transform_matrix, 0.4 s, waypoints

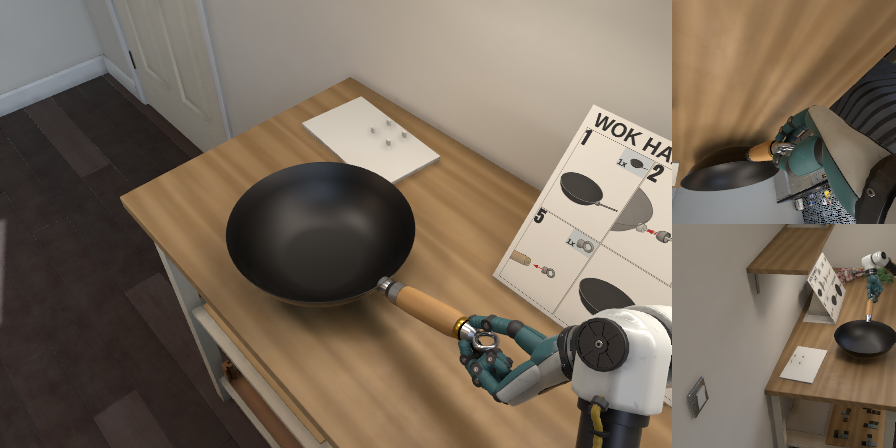R 542 -246 126, 50 82 -27, -50 1 -87, 16, tips 15 31 124, 24 61 125, 6 62 125, -10 42 56, -22 41 51. Base. Camera 148 -221 732, 63 25 -74, 34 -94 -3
matrix: 0.710 -0.497 0.498 0.542 -0.568 0.013 0.823 -0.246 -0.416 -0.867 -0.273 0.126; gripper: 0.016; thumb: 0.015 0.031 0.124; index: 0.024 0.061 0.125; middle: 0.006 0.062 0.125; ring: -0.010 0.042 0.056; little: -0.022 0.041 0.051
base: 0.000 0.000 0.000

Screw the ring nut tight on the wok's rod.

matrix: 0.851 -0.214 0.480 0.542 -0.517 -0.176 0.838 -0.245 -0.094 -0.961 -0.260 0.127; gripper: 0.026; thumb: 0.015 0.023 0.125; index: 0.024 0.069 0.125; middle: 0.006 0.069 0.125; ring: -0.010 0.042 0.057
